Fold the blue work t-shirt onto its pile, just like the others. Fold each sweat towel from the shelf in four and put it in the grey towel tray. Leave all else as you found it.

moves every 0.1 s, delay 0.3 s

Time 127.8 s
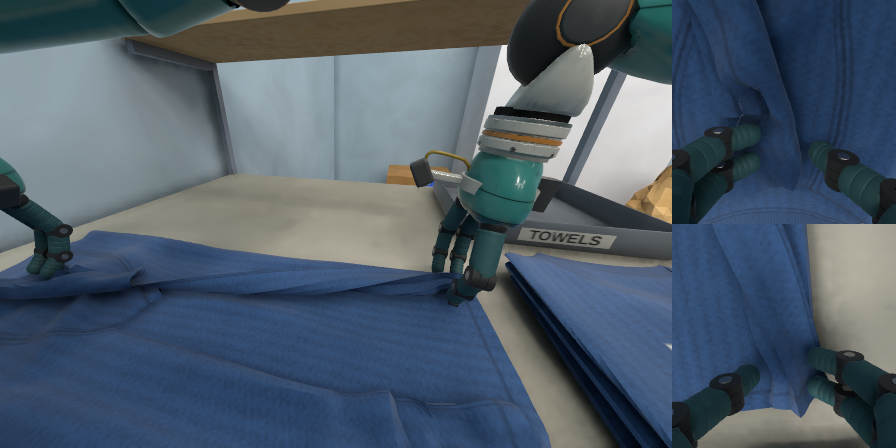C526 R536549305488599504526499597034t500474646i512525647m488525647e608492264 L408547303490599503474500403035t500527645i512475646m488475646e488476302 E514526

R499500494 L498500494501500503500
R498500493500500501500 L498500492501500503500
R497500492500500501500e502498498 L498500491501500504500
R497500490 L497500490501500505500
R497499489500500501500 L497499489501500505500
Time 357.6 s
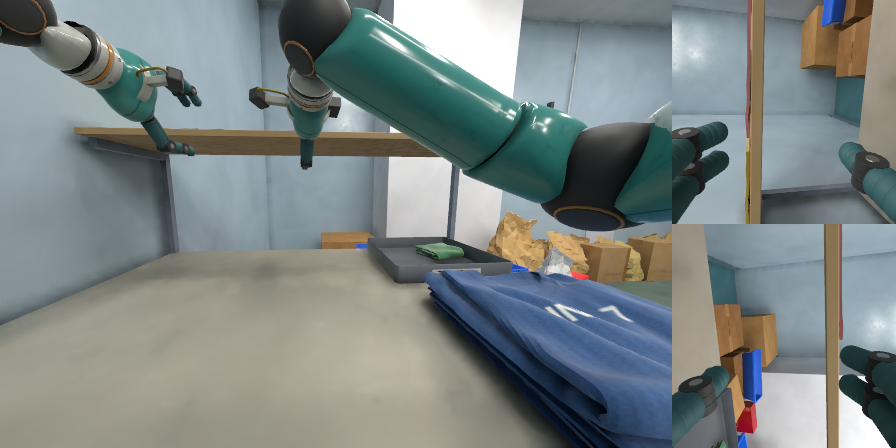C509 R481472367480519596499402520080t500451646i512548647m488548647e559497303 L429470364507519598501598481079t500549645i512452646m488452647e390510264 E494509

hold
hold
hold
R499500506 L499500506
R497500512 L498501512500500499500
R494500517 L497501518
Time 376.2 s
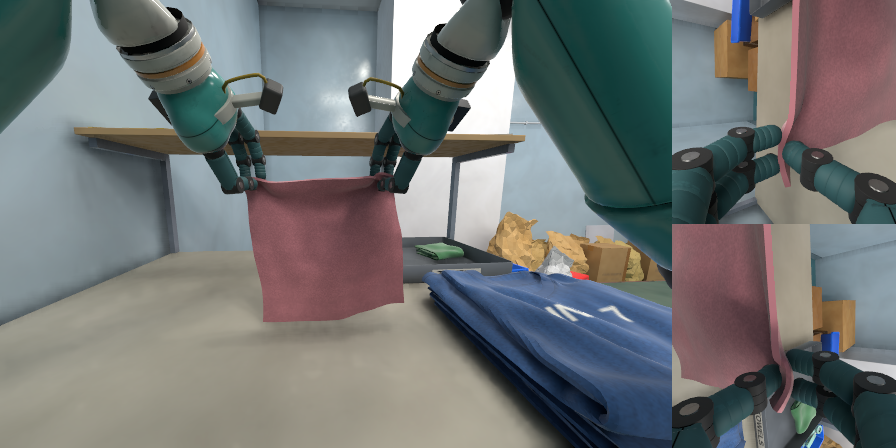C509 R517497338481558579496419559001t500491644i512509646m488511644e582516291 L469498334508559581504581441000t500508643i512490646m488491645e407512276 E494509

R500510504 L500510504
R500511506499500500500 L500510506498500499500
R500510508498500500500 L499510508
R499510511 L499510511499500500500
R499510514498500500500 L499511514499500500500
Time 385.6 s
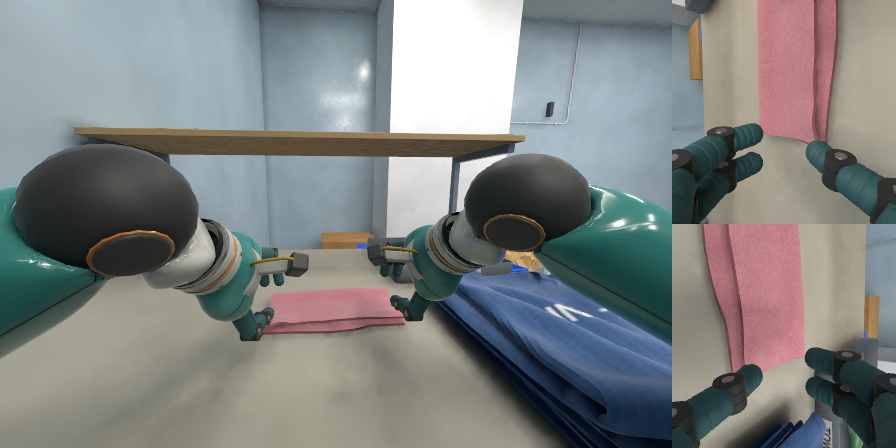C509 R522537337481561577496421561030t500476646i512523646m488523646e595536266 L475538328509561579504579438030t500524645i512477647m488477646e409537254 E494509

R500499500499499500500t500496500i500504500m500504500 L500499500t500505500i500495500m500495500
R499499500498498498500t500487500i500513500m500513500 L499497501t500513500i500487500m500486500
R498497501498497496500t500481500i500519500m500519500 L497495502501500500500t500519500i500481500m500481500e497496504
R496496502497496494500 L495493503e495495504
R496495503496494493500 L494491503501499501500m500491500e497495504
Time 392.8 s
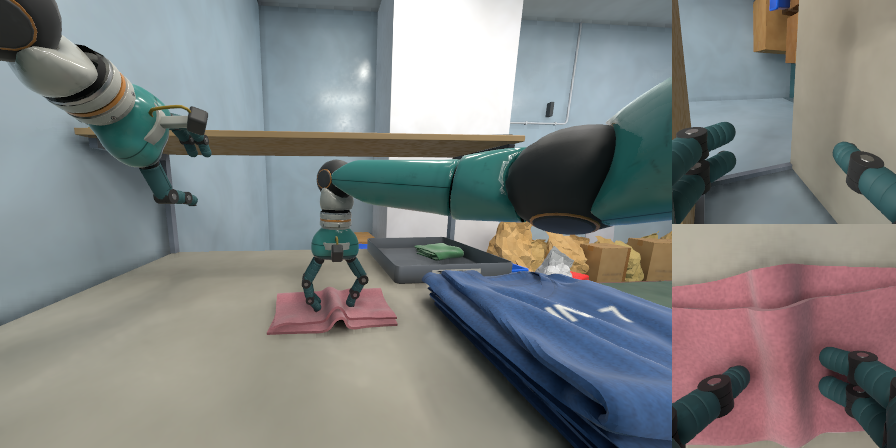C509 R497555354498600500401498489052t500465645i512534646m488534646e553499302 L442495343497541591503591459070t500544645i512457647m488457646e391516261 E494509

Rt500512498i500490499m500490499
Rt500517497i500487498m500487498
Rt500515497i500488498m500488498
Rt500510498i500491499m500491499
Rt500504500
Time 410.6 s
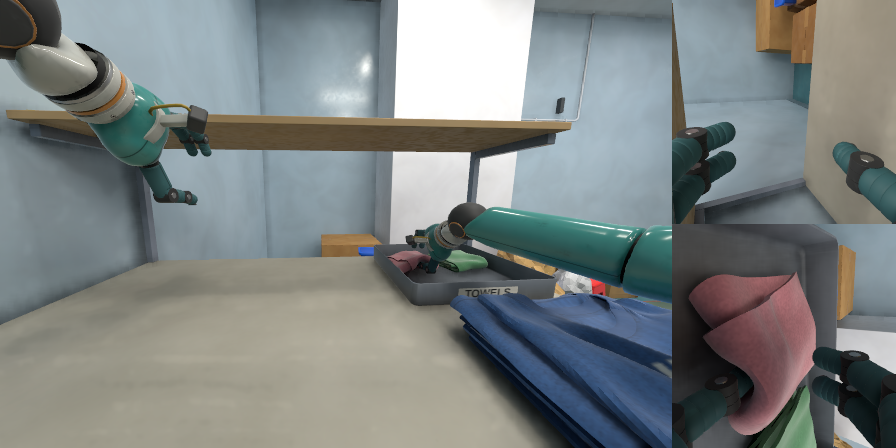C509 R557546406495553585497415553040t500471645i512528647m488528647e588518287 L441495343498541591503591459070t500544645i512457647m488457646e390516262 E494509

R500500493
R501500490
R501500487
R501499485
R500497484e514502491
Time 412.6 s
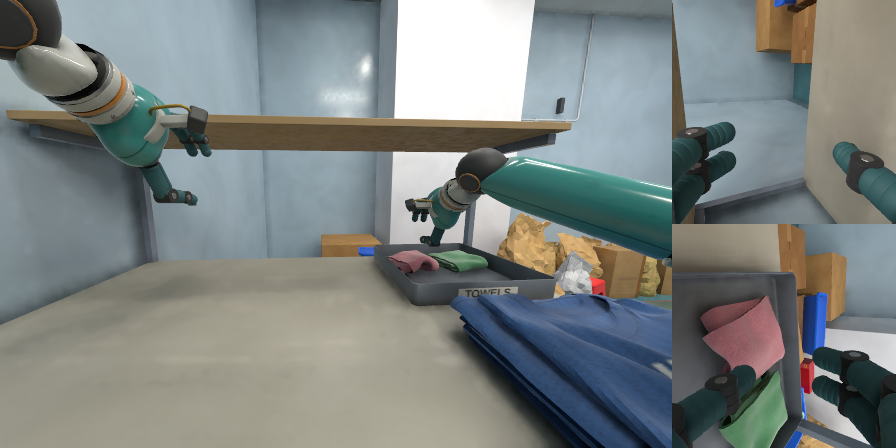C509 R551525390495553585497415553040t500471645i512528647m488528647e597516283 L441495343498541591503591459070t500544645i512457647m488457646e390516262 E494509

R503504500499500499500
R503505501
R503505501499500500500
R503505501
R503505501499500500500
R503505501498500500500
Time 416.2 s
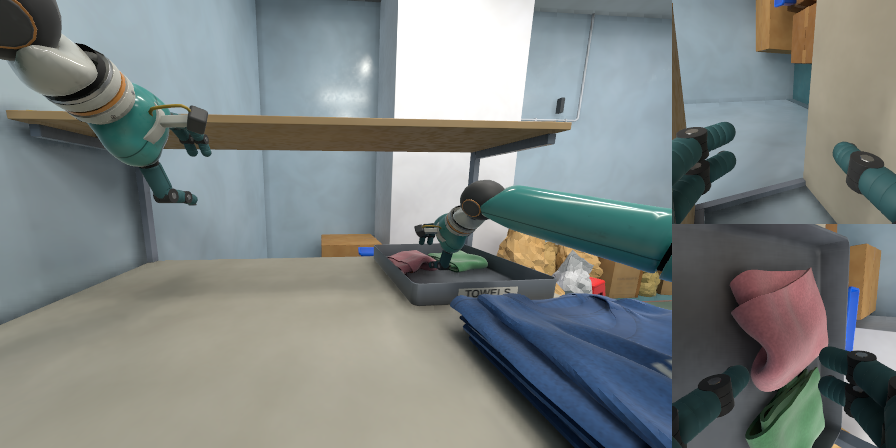C509 R560543397495563578496422562049t500466645i512533647m488533647e595516284 L441495343498541591503591459070t500544645i512457647m488457646e389516262 E494509

R501504503
R501504503
R502504504
R501503505499500500500
R500502505
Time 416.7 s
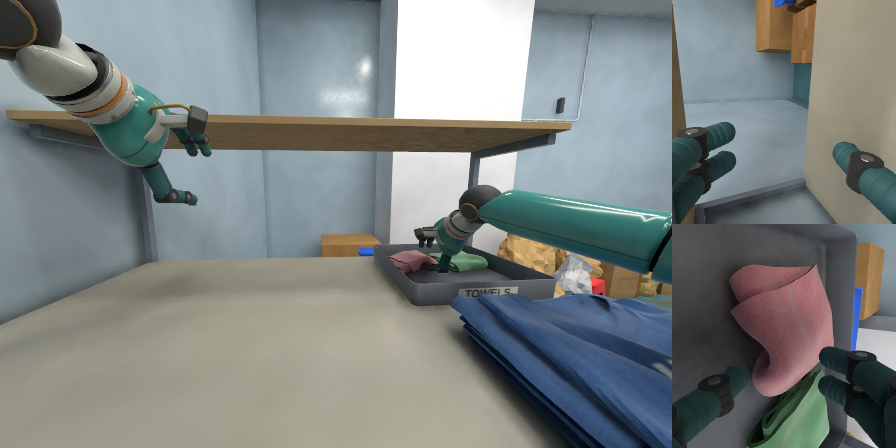C509 R560545398495563577496423563049t500466645i512533647m488533647e593516285 L441495343498541591503591459070t500544645i512457647m488457646e389516262 E494509

R500501505
R500502505
R500501506
R499501506
R499501506
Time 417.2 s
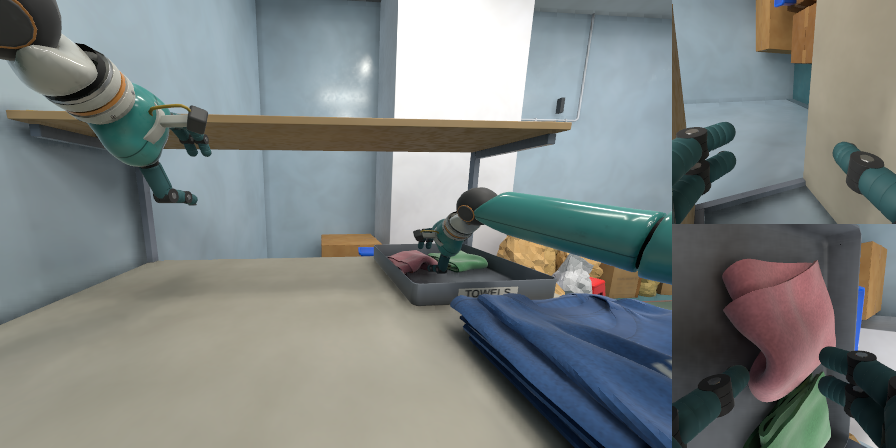C509 R560546401495564577496423564049t500466645i512533647m488533647e591515287 L441495343498541591503591459070t500544645i512457647m488457646e390516262 E494509

R500501505
R500500506
R500500506
R500500506
R500500505
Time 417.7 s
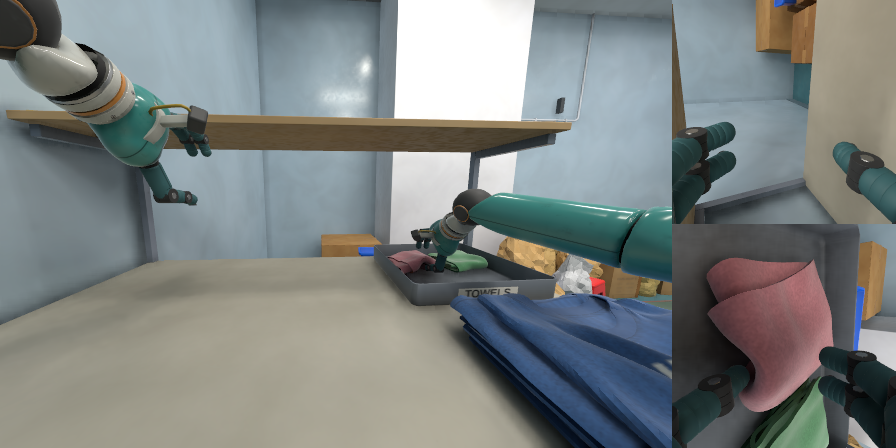C509 R560547404495564577496423564049t500466645i512533647m488533647e588514289 L441495343498541591503591459070t500544645i512457647m488457646e390516262 E494509

R499500505
R499500506
R500500506
R500500506
R500500506
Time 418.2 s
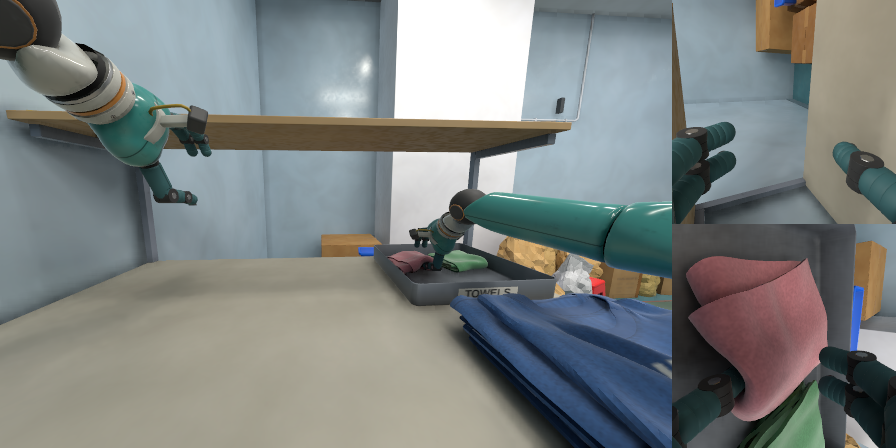C509 R560547408495564577495423564049t500466645i512533647m488533647e585512291 L441495343498541591503591459070t500544645i512457647m488457646e389516262 E494509

R499500505
R499500505
R500500506
R500500505
hold
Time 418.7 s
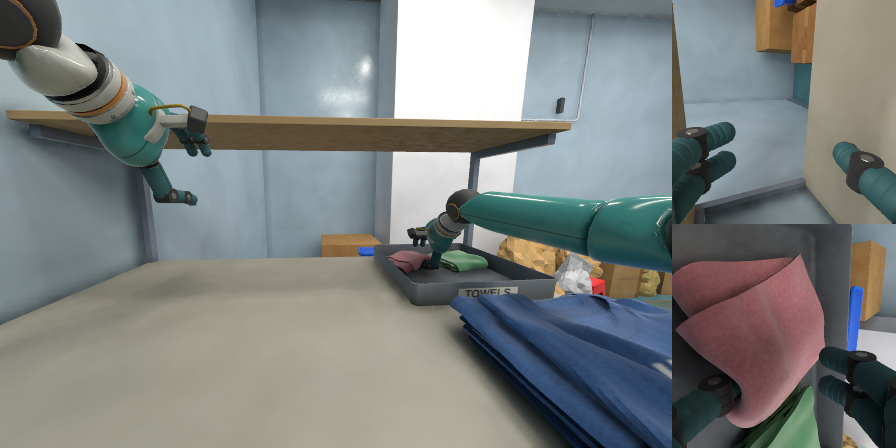C509 R560547411495564577495423564049t500466645i512533647m488533647e582510293 L441495343498541591503591459070t500544645i512457647m488457646e389516262 E494509

R500500501
hold
hold
R500500499501501500500i500499500m500499500
R500500497503501500500t500504499i500496499m500497499
R501500496504501500500t500503500i500496500m500497500
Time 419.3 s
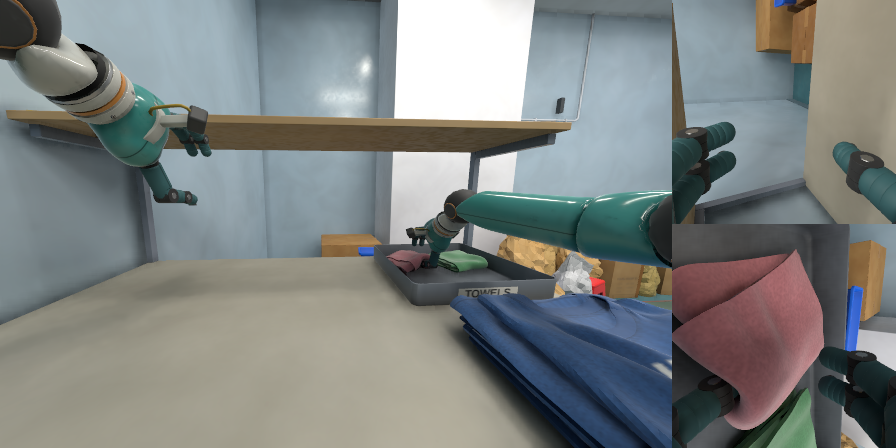C509 R560547412495564577495423564049t500466645i512533647m488533647e581509294 L441495343498541591503591459070t500544645i512457647m488457646e389516262 E494509

R500500497505500500500t500503500i500497500
R500499498505500500500t500507499i500494499m500494499
R500500498505500500500t500504500i500495500m500495500
R500499498505500501500t500504500m500496500
R500500497504500501500i500498500m500499500
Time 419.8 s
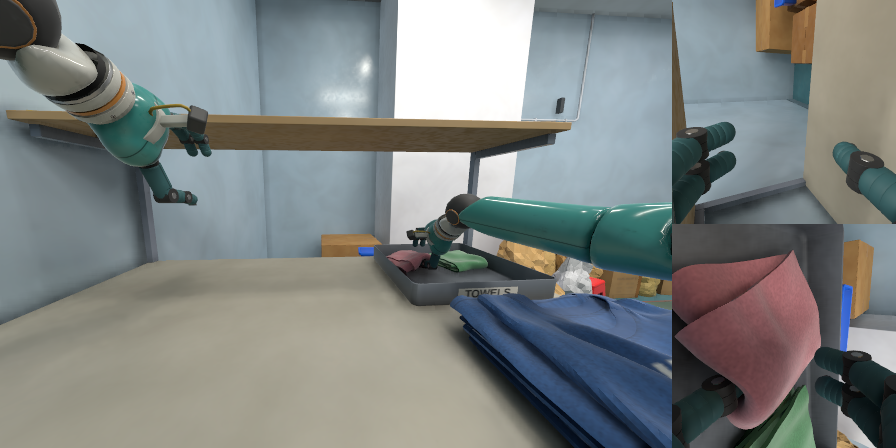C509 R560547411496558582496418557038t500472645i512527646m488527646e584513291 L441495343498541591503591459070t500544645i512457647m488457646e389516262 E494509

R501500497505500500500i500497500m500498500
R500502498504500500500t500502500
R500503499503500500500t500506499i500494499m500495499e504502497
R500502499t500504500i500495500m500496500e504500499
R500502498t500503501m500496501e502501499
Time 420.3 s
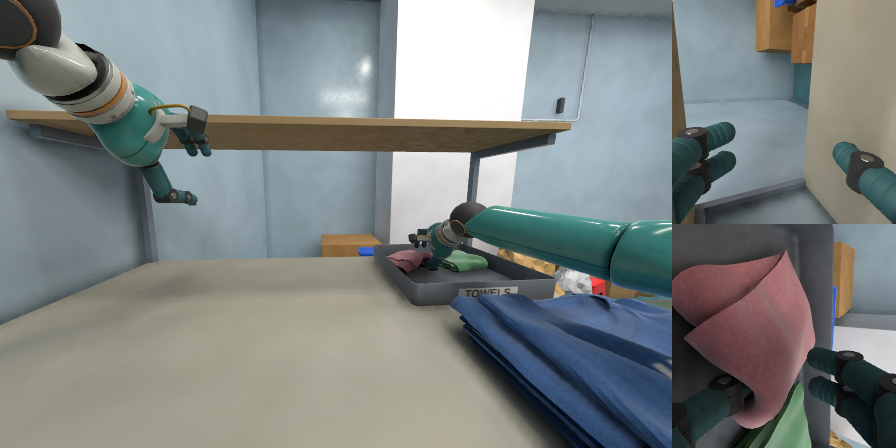C509 R560547410495551586497414551031t500475645i512523646m488524646e586517288 L441495343498541591503591459070t500544645i512457647m488457646e389516262 E494509

R500502499t500503501i500496501m500497501e500501499
R500502499t500504500m500496500e500501499
Rt500502500i500499500m500498500e500502499
R500501499t500507498i500494498m500494498
R500501499t500513495i500490496m500490497
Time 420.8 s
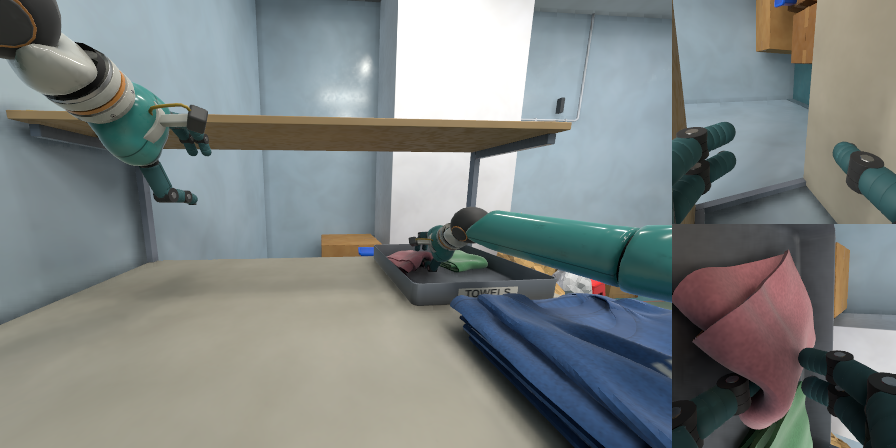C509 R560548409495550586497413550021t500480645i512517647m488519647e587517287 L441495343498541591503591459070t500544645i512457647m488457646e389516262 E494509

R500502499t500514494i500488496m500489496
R500502499t500511496m500491497
Ri500491497
Rm500493498
Rt500510496m500492498
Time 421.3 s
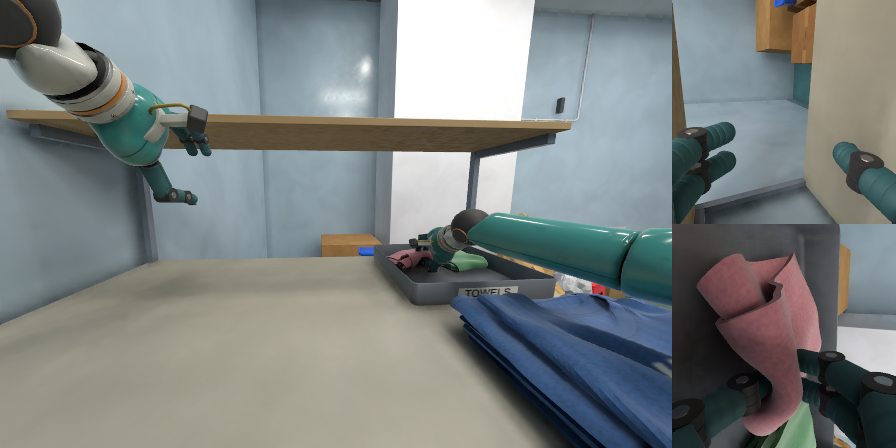C509 R561546409495550586497414550007t500488643i512512645m488512645e589515287 L442492343497541591503591459070t500544645i512457647m488457646e392513261 E494509

Ri500491497
Rm500492497
Rt500511496i500490497
Rm500492497
hold
Rm500491497
Rt500512495i500489496
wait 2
R500494500499500500500
R499488499
R498483498
R499482497499499500500
R499479497498499500500
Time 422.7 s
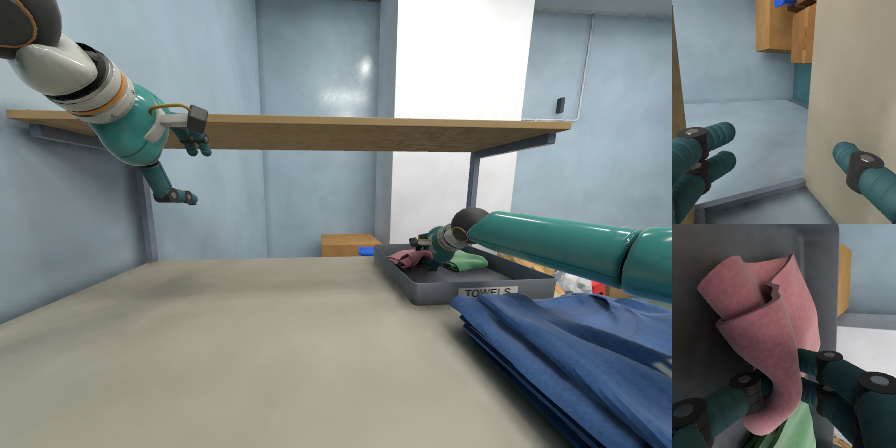C509 R561543409495551586497414551006t500488644i512511646m488511646e590514288 L442492343497541591503591459070t500544645i512457647m488457646e392513261 E494509

R499478495
R499477493498500500500
R500476491497500500500
R500472488496500500500
R501470484496500500500
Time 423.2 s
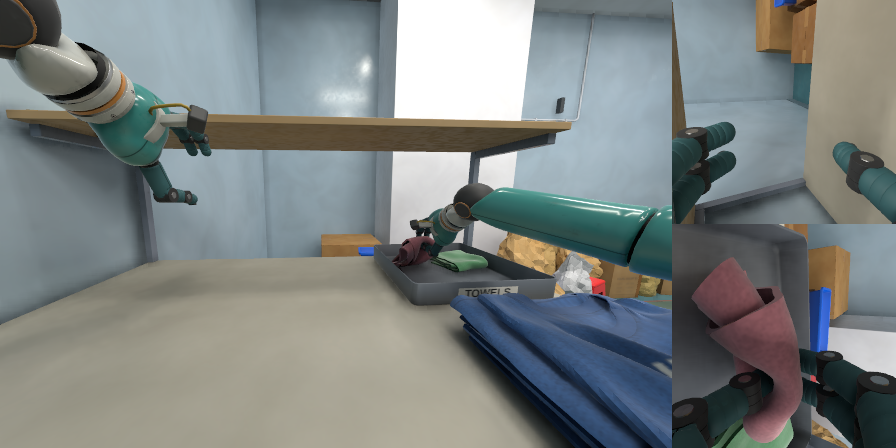C509 R560532406494553585496415553006t500488644i512511646m488511646e593511288 L442492343497541591503591459070t500544645i512457647m488457646e392513261 E494509

R501469480496500500500
R501473476495499499500
R501479474493498498500
R502485472492496496500
R501490469491493493500e517485495
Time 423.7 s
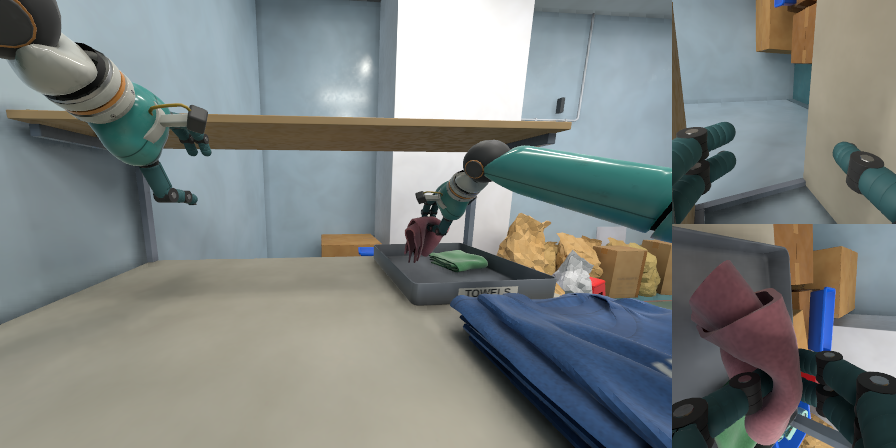C509 R561517396494559580495419559006t500488644i512511646m488511646e600505287 L442492343497541591503591459070t500544645i512457647m488457646e392513261 E494509

R500493466489491492500e517484494
R499494464489490491500e515484495
R498495464489490491500
R498496466488490491500
R498496469488489491500m500491497
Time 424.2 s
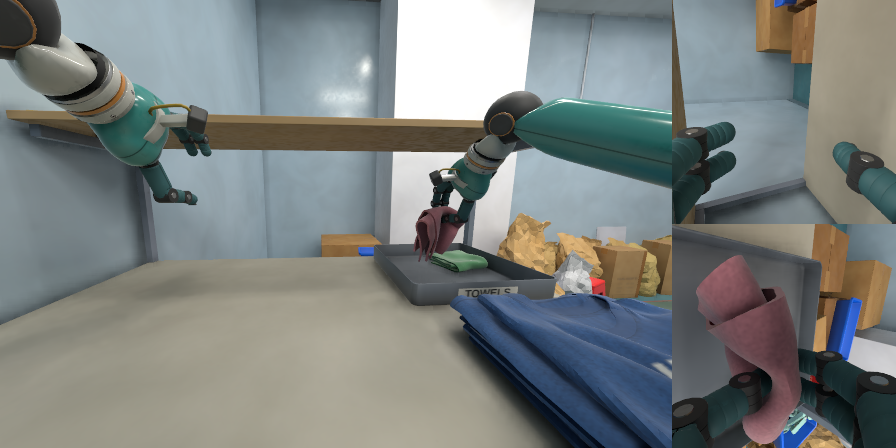C509 R560514378494573568478432570006t500488644i512511646m488511646e607501283 L441495343498541591503591459070t500544645i512457647m488457646e389516262 E494509

R499497476489489490500
R499498482490489490500i500489496
R499499489493488491500
R499500492496486492500
R499500493498484492500t500513494
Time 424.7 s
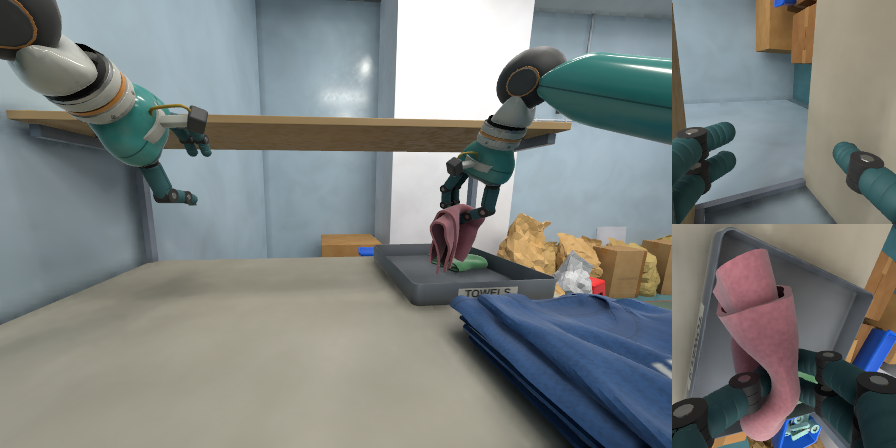C509 R559513362497586551451454574005t500488645i512511646m488510646e610494283 L441495343498541591503591459070t500544645i512457647m488457646e389516262 E494509

R499500494499484492500
R499500495499484493500
R499500495499484492500
R499499495499484492500
R500499495499485492500
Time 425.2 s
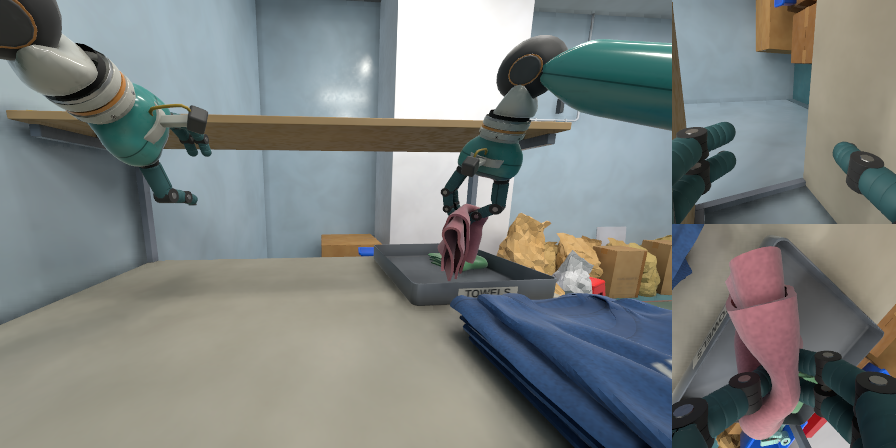C509 R559513359496588547428465559005t500488644i512511646m488510646e612491283 L441495343498541591503591459070t500544645i512457647m488457646e389516262 E494509

R500500496499485492500
R499500496499485492500
R499500497499484492500
R500500497499484492500
R500500498499485493500
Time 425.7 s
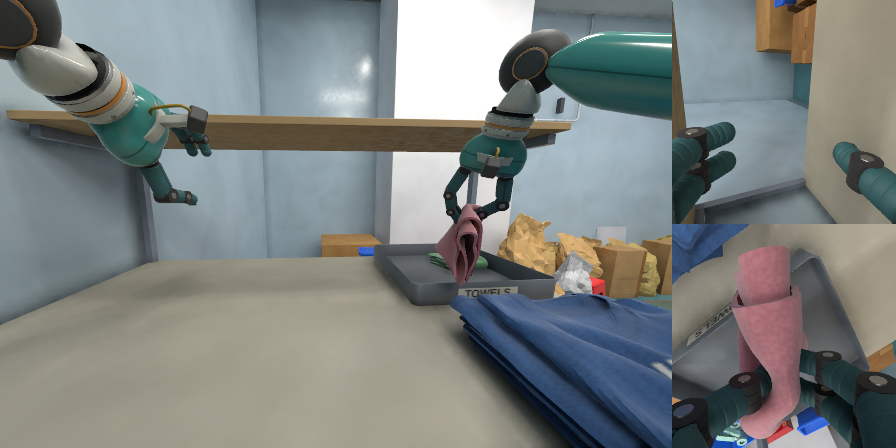C509 R559513356496589544409478536005t500488644i512511646m488510646e613488282 L441495343498541591503591459070t500544645i512457647m488457646e389516262 E494509

R500499498499485492500
R500500498499484492500
R499500499499484492500
R499500500499485492500
R500500500500485492500
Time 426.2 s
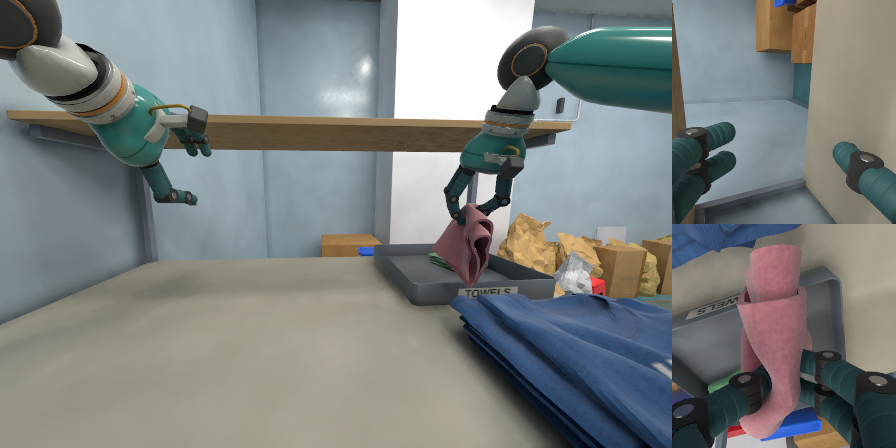C509 R559513355497591541400494505005t500488644i512511646m488510646e613486283 L441495343498541591503591459070t500544645i512457647m488457646e389516262 E494509

R500500500501484492500
R500499500502484492500
R500500501502485492500
R500500501502485492500
R500500502502484493500
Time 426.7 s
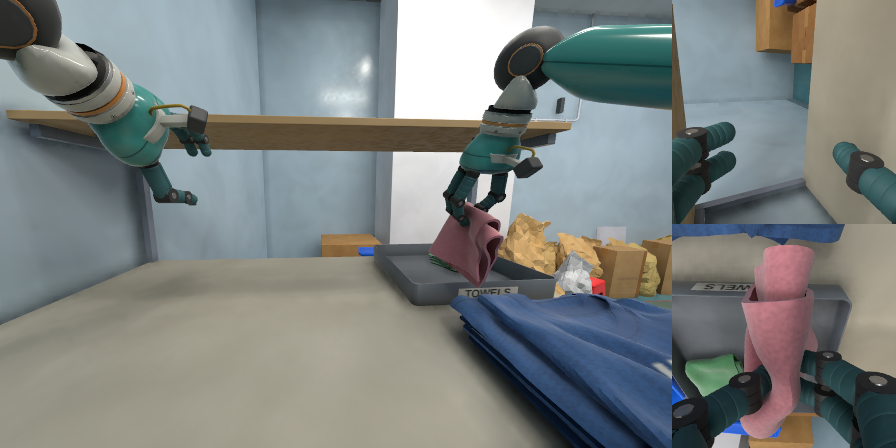C509 R559513355498591542403508479005t500488644i512511646m488510646e613484283 L441495343498541591503591459070t500544645i512457647m488457646e389516262 E494509

R500500502502484493500
R500500502502484492500
R499500503502484492500
R499500503502485492500
R500500504502485492500
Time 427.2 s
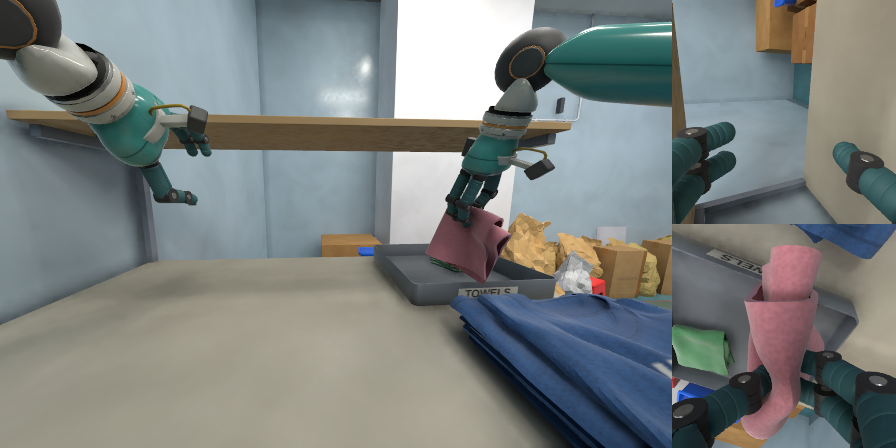C509 R559513356499589545417524450005t500488644i512511646m488510646e614482282 L441495343498541591503591459070t500544645i512457647m488457646e389516262 E494509

R500500504502484492500
R500500504502484492500
R500499505502485493500
R500499505502485493500
R500500505502484492500
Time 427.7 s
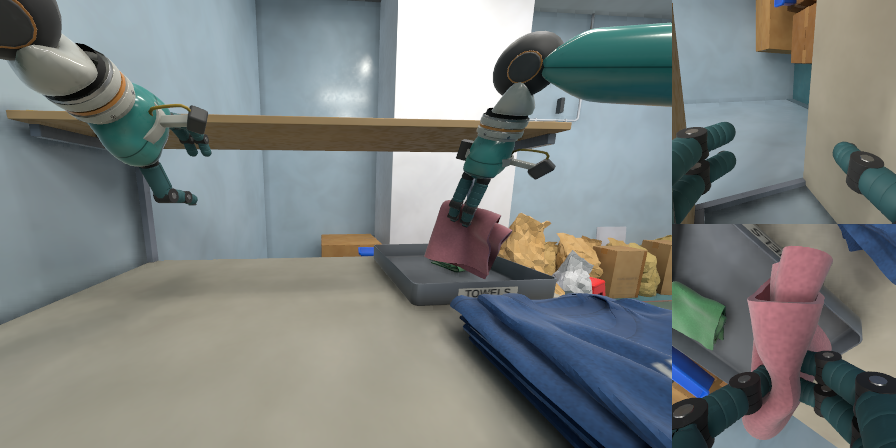C509 R558513358498588548439537430005t500488644i512511646m488510646e614481282 L441495343498541591503591459070t500544645i512457647m488457646e390516262 E494509

R500501506503484492500
R500501508505487492500
R500501511508489492500
R499502517511489492500
R500504523512490492500
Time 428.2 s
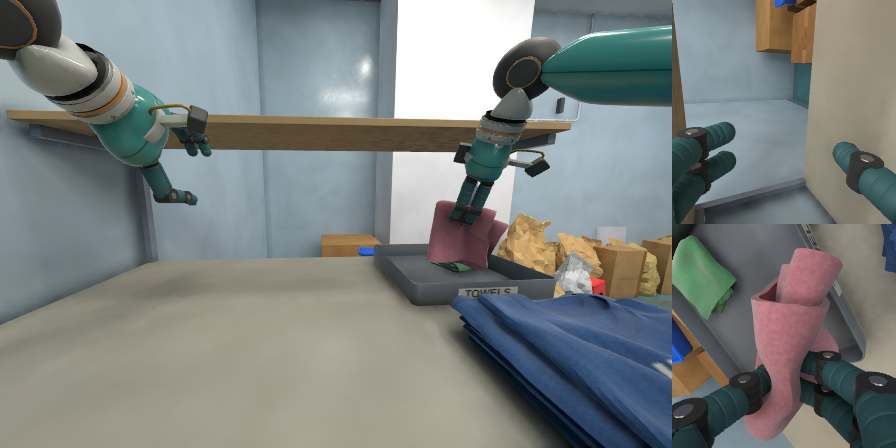C509 R558513361497586552464547420005t500488644i512511646m488510646e615480282 L441495343498541591503591459070t500544645i512457647m488457646e389516262 E494509

R500505528512490492500
R500505532512490492500
R500505533512491492500
R500505533512491493500
R500505531511492494500
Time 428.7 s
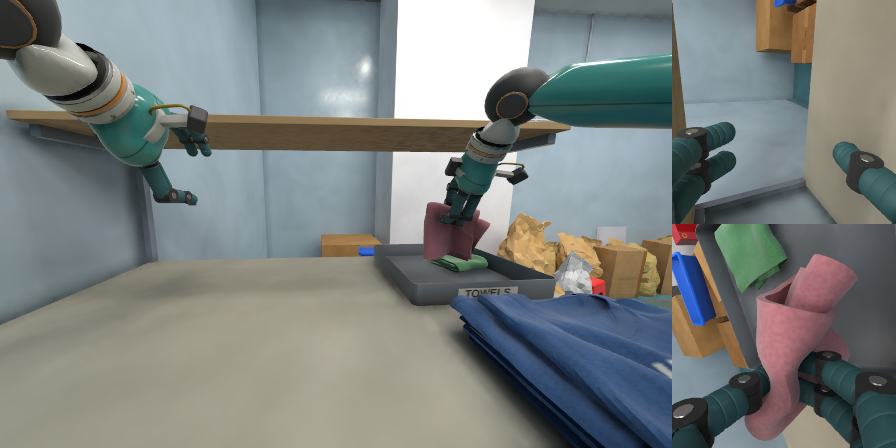C509 R558515377497572569489569428005t500488644i512510646m488510646e613483283 L441495343497541591503591459070t500544645i512457647m488457646e389516262 E494509

R499506530510493495500
R498506528509496497500
R498506527509499499500
R498505526509500500500
R498506525508500500500
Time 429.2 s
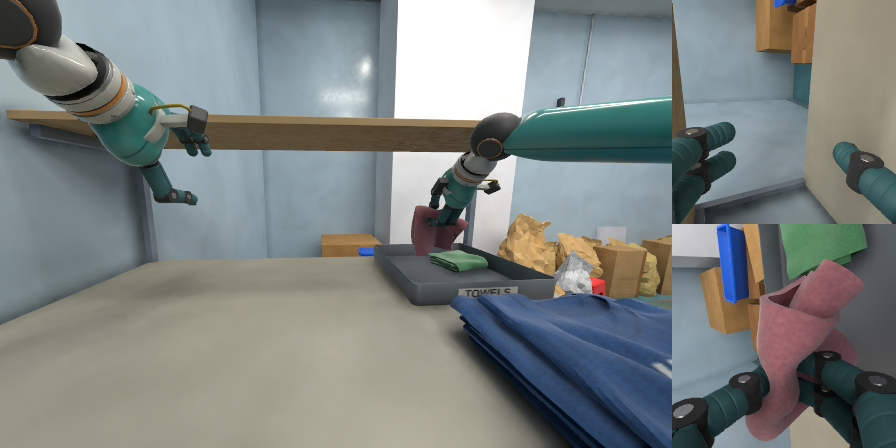C509 R557518392495560580504580440005t500487645i512510646m488510646e608488287 L441495343497541591503591459070t500544645i512457647m488457646e389516262 E494509

R497506524508500500500
R497506523507500501500
R497505521506500501500t500514494
R498504519506500500500
R498504517505500500500
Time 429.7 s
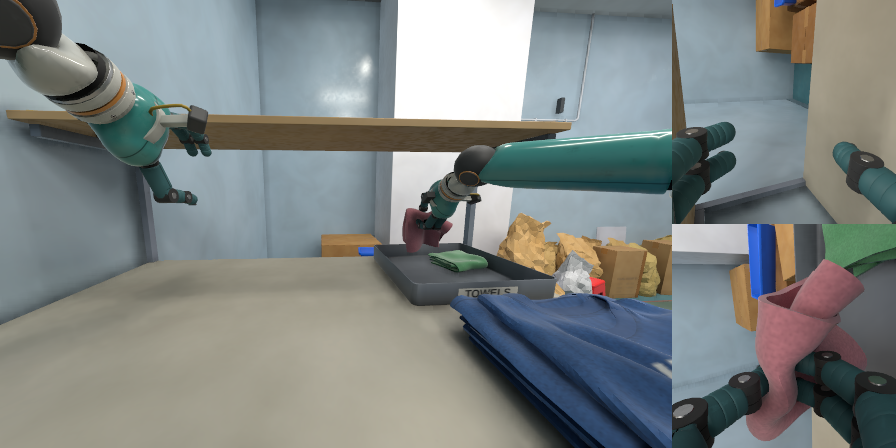C509 R556521407494547588503588453005t500487645i512510646m488509645e600494291 L441495343497541591503591459070t500544645i512457647m488457646e389516262 E494509

R499504514504500500500
R499502508
hold
hold
hold
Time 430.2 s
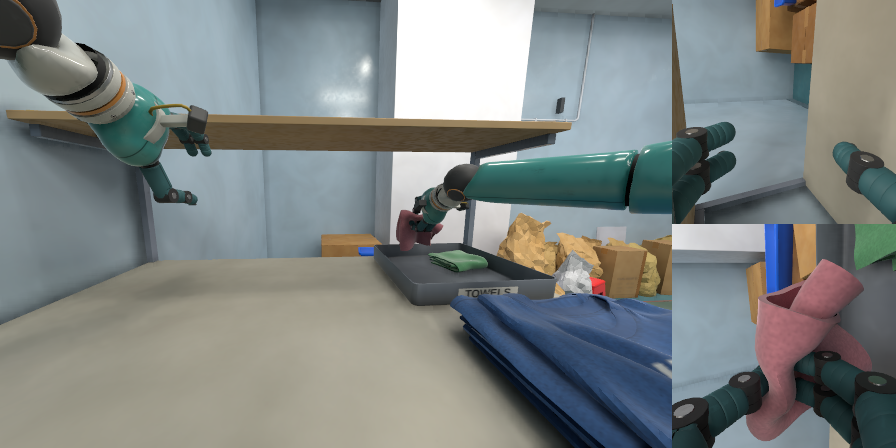C509 R555523414494541591503591459005t500487645i512510646m488509645e593497294 L441495343497541591503591459070t500544645i512457647m488457646e390516262 E494509

hold
hold
hold
hold
R499500504501500500500
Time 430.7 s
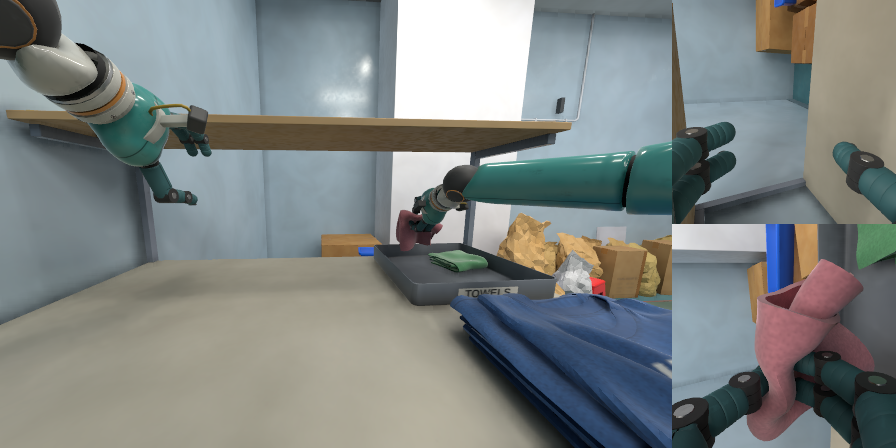C509 R555522414494541591503591459005t500487645i512510646m488509645e593497294 L441495343498541591503591459070t500544645i512457647m488457646e389516262 E494509

R498500508
R497501511501500500500
R497501513
R497503513501501500500
R497503514
R497506513502500500500
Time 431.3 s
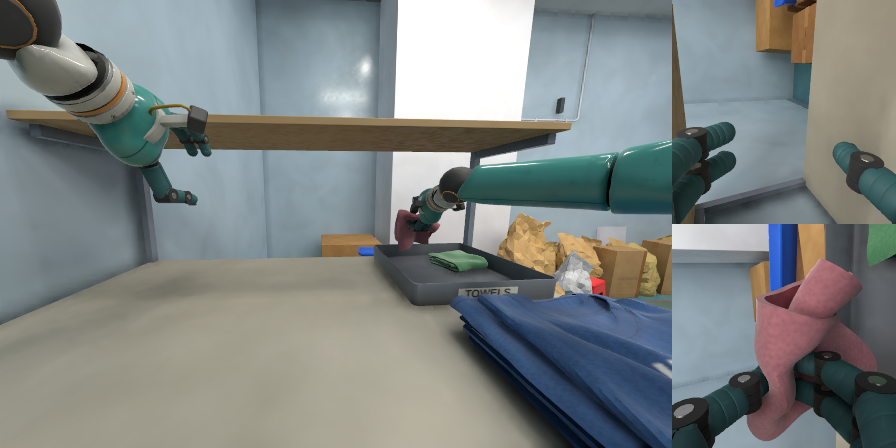C509 R554523419494540591503592460005t500487645i512510646m488509645e588496296 L441495343497541591503591459070t500544645i512457647m488457646e389516262 E494509

R497505511
R499507507501500500500
R499506504
R499509501501500500500
R500510498
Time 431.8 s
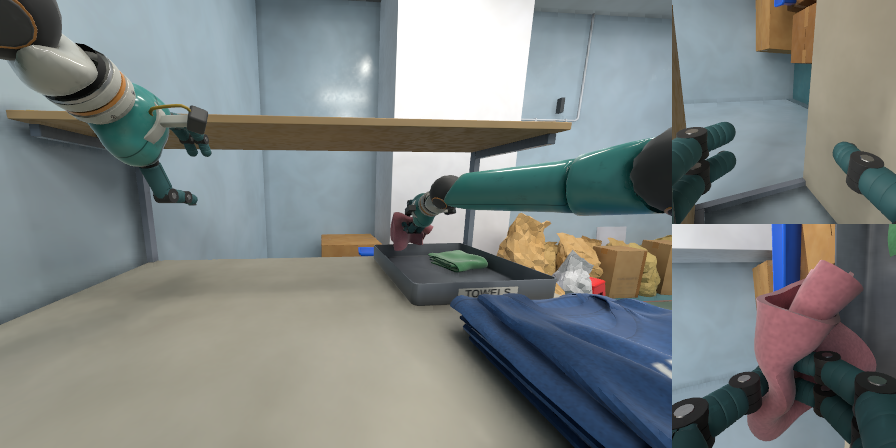C509 R553525425494538592502592462005t500487645i512510646m488509645e579496300 L441495343497541591503591459070t500544645i512457647m488457646e390516262 E494509

R501512494
R501512491499500500500
R501513490
R501512491499500500500
R501512491498500499500
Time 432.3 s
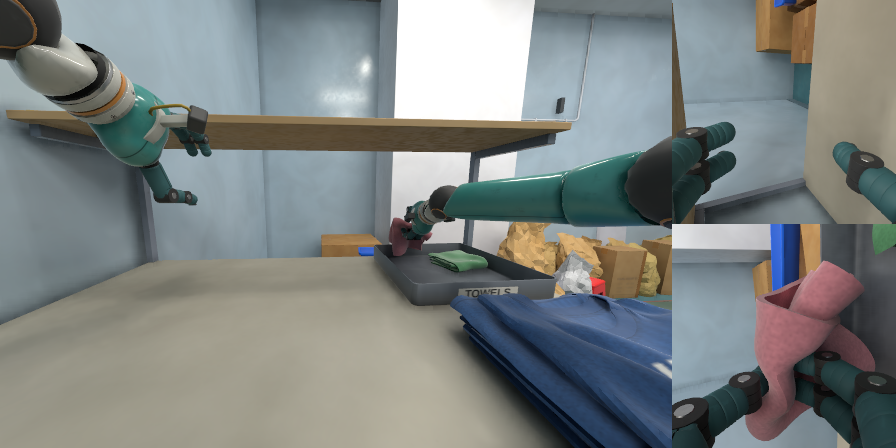C509 R552531423494538592502592462005t500487645i512510646m488509645e580500298 L441495343498541591503591459070t500544645i512457647m488457646e390516262 E494509

R500510490498500500500
R500510489498500500500
R501510490498500500500
R501510490498500500500
R500510489498500500500
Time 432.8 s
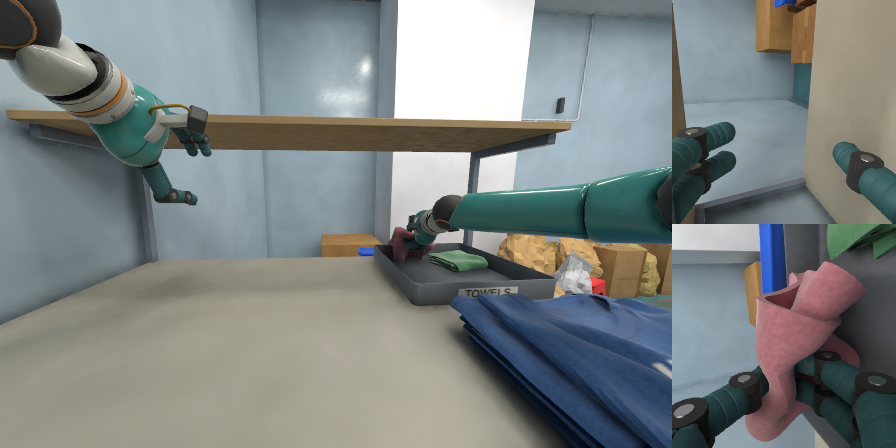C509 R553538417495541591502591459005t500487645i512510646m488509645e585503295 L441495343498541591503591459070t500544645i512457647m488457646e389516262 E494509

R500510489497500499500
R501509490497500499500i500489496
R501509490497500500500
R501510489496500500500
R500508490496500500500
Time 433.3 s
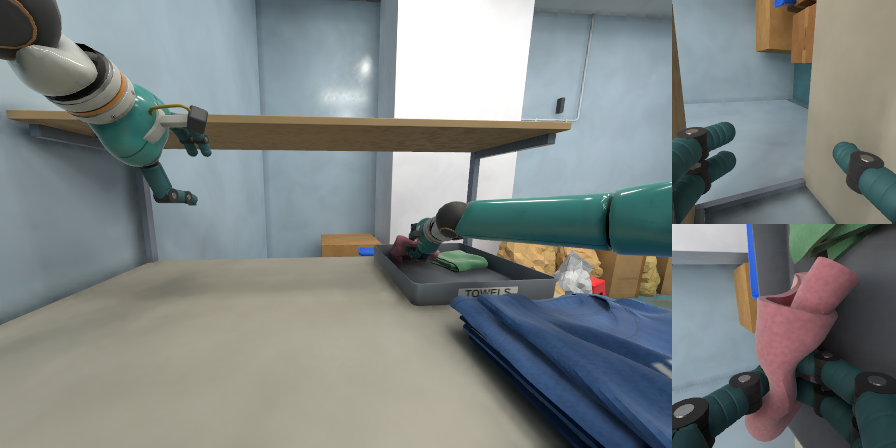C509 R553542412495545589503589455005t500487645i512510646m488510646e589506293 L441495343498541591503591459070t500544645i512457647m488457646e389516262 E494509

R500508491497500500500m500491497
R500508492497499499500m500491496
R501507493
R500504495498500500500
R500503496
